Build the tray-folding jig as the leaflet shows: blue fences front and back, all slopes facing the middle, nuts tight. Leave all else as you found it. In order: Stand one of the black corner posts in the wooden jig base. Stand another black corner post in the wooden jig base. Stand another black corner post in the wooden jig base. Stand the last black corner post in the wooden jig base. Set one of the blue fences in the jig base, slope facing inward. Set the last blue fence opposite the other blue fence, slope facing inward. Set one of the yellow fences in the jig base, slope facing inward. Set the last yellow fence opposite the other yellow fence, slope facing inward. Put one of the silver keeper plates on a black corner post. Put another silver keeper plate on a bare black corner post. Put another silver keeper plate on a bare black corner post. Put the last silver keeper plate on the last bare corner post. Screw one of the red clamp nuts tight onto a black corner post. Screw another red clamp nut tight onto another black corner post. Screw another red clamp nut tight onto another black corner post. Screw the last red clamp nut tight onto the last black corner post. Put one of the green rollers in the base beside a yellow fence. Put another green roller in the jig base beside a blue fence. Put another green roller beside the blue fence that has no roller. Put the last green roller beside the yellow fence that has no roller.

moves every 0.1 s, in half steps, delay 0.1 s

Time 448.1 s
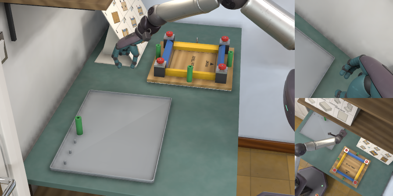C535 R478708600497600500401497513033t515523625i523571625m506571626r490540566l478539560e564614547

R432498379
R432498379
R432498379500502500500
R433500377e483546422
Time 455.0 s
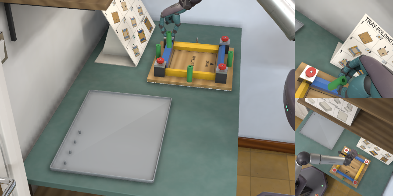C535 R525695647500600500406500534011t515534624i523562625m505558624r490543556l478542551e577604564

R588498613e525532581
R590498612500506500500e529536582
R590498612e533540583
R590498612502506501500e538542585
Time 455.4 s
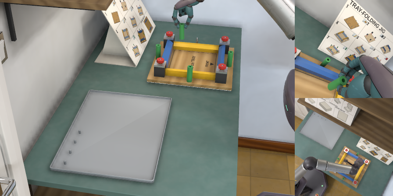C535 R539695667501600500407501536011t515534624i523562625m505558624r490543556l478542551e581609578

R587506610e541552588
R583520607502504501500e544562587
R569538587499504502500t501518493i498486495e539566577
R548556557
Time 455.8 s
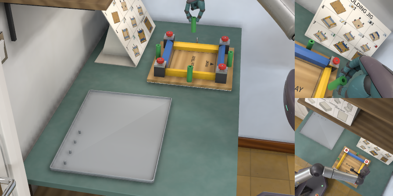C535 R554697686500600500408500538011t515534624i523562625m505558624r490543556l478542551e587618592

R526554528
R511534510
hold
hold
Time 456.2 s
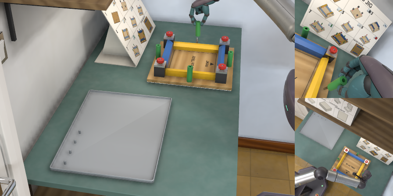C535 R558705691500600499408500539011t514534623i524562625m505558624r490543556l478542551e591625600

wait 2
R501498496
R501500496501500503500
R505500493504500508500
R506502494505500510500
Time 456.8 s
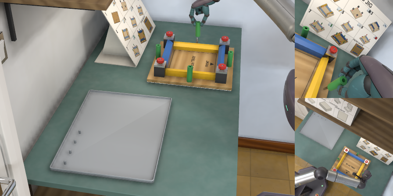C535 R558705691499600500408499540011t514534623i524562625m505558624r490543556l478542551e591626600

R506506496
R503512497
R503520499
R503526499
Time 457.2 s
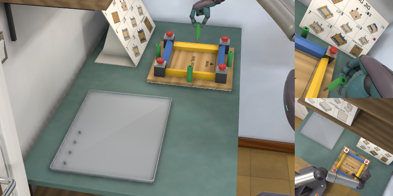C535 R559706691495600502408495539011t514534623i524562625m505558624r490543556l478542551e592624600

R503534499
R501538498
R501540496
R501538496
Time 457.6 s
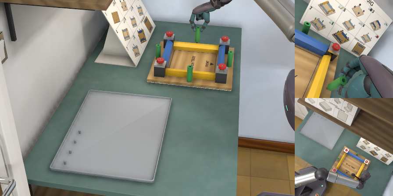C535 R559713691495600502408495539011t514534623i524562625m505558624r490543556l478542551e592627602

R501534496
R501522498
R501512498
hold
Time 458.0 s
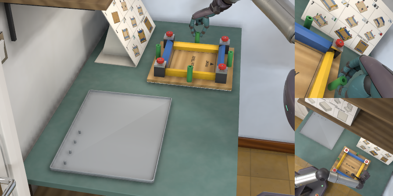C535 R559718691495600502408495539011t514534623i524562625m505558624r490543556l478542551e592630603

hold
Rt501509498i499493498m500497499
Rt500501500i500500501m500500501
Rt500498500i500502500m500502500
Rt500496500i500504500m500504500
Rt500489500i500510499m500513500r500499502l500499501
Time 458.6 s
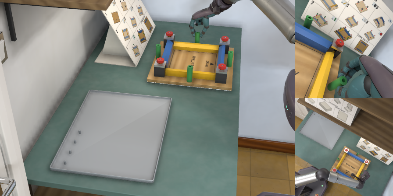C535 R559719691495600502408495539013t514533624i524563626m505559625r490543556l478542551e592630603

Rt501484500i500515499m500519500r501497503l501497503
Rt501488501i500511500m501514501r500498506l500499504
Rt501494500i500505500r500499504l501499503
Rr500500503l501499506
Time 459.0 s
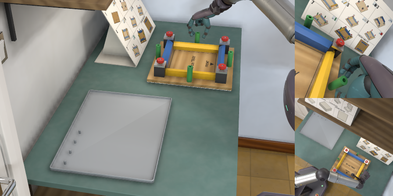C535 R559719691495600502408495539043t514518624i524577625m506576625r490540559l478540553e592630603

Rr500500502
R501496498r500500502
Rr500500502
R501482498r500500502
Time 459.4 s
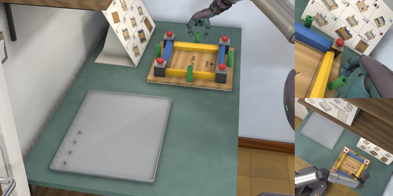C535 R559719691495600502408495539045t515517624i524577625m506577625r490540563l479539559e592630603

R503458499r500500502e497484490
R504428495r500500502e498466482
R505400491e498450474
R514390473e500430462
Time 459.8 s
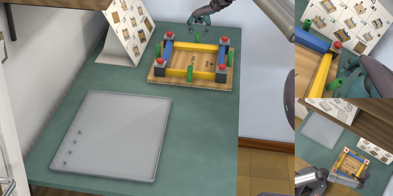C535 R559714691495600502408495540045t515517624i524577625m506577625r490540565l479539559e592627602

R528400444e502412446
R542424415e505402430
R552448393e510400423
R557468384e514408422
